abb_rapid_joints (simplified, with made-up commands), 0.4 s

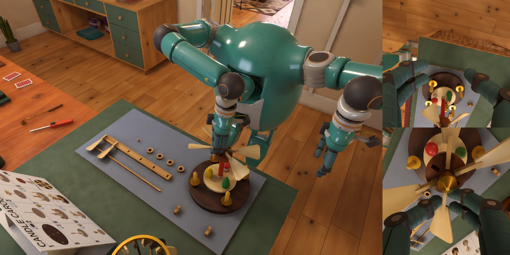R joints 120 25 -84 80 105 -88 39, 454 70 236, 8 -8 -99, 77 64 1, 7, tips 0 -14 145, 12 9 146, -12 11 147. L joints 92 96 -57 110 -69 102 49, 392 365 306, 0 0 -100, 99 17 0, 50, tips 0 34 145, 12 -33 147, -12 -33 147. Torso joints 466. Base. Camera 946 321 850, -59 -41 -69, -58 81 0
T_ROB_R: MoveAbsJ [120.4,24.8,-84.1,79.8,104.8,-88.1,39.3], v10, fine, tool0;
T_ROB_R: g_MoveTo 7.2;
T_ROB_R: Set_thumb [0.0,-14.1,145.3];
T_ROB_R: Set_index [11.5,9.0,146.5];
T_ROB_R: Set_middle [-11.5,11.2,147.1];
T_ROB_L: MoveAbsJ [92.4,96.0,-57.4,109.8,-69.4,102.1,49.3], v10, fine, tool0;
T_ROB_L: g_MoveTo 49.6;
T_ROB_L: Set_thumb [0.0,34.0,145.2];
T_ROB_L: Set_index [11.5,-32.7,146.5];
T_ROB_L: Set_middle [-11.5,-32.7,146.6];
Set_torso [466.5];
Set_base [0.0,0.0,0.0];

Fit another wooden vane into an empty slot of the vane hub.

T_ROB_R: MoveAbsJ [121.4,25.6,-82.5,79.1,105.7,-88.8,39.7], v60, fine, tool0;
T_ROB_R: g_MoveTo 14.5;
T_ROB_R: Set_thumb [0.0,-16.2,145.3];
T_ROB_R: Set_index [11.5,15.2,146.4];
T_ROB_R: Set_middle [-11.5,16.4,147.0];
T_ROB_L: g_MoveTo 50.3;
T_ROB_L: Set_thumb [0.0,34.3,145.2];
T_ROB_L: Set_index [11.5,-33.3,146.5];
T_ROB_L: Set_middle [-11.5,-33.3,146.6];
Set_base [0.0,-0.2,0.0];
